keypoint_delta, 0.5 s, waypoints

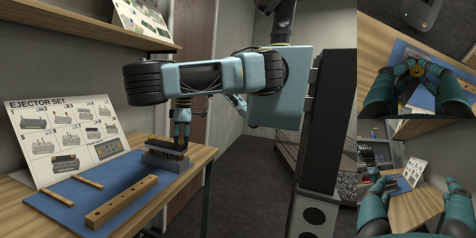R 109 69 1185, -82 7 -56, -56 -2 83, 112, tips 19 -66 131, 19 66 131, -19 66 131, -19 -66 131. L 21 242 742, 0 100 0, -5 0 -100, 3, tips 19 10 130, 19 -9 130, -19 -9 130, -19 9 130. Base. Camera 1226, 1 20 98, 100 -4 0

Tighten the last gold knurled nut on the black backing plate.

R500500500500500500500500500 L500500499537500506465500495t499508501i500492501m500491501r500508502 B500500500
